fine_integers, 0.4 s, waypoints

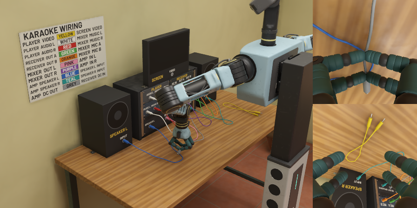R 293 -486 194, 26 15 -95, -50 87 0, 57, tips 19 -37 119, 19 36 119, -19 37 119, -19 -37 119. L 338 217 34, 1 -2 -100, -96 -29 0, 0, tips 19 6 109, 19 -6 109, -19 -5 107, -19 9 107. Base. Camera -654 1480 1015, 61 -67 -41, -74 -67 -1
29270,-48610,19443,-7358,27438,1180,5661,1855,-3664,11859,1857,3616,11883,-1857,3682,11896,-1857,-3665,11908,33784,21660,3397,25183,-18606,261,0,1857,590,10868,1857,-637,10880,-1857,-497,10722,-1857,894,10708,0,0,0

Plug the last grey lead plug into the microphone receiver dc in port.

29192,-48686,19425,-7355,27433,1180,5730,1854,-3655,11854,1857,3647,11888,-1857,3720,11896,-1857,-3619,11889,36143,17476,12253,23703,-20585,158,0,1857,-262,10218,1857,613,9881,-1857,503,9922,-1857,-57,10008,9,-10,-3
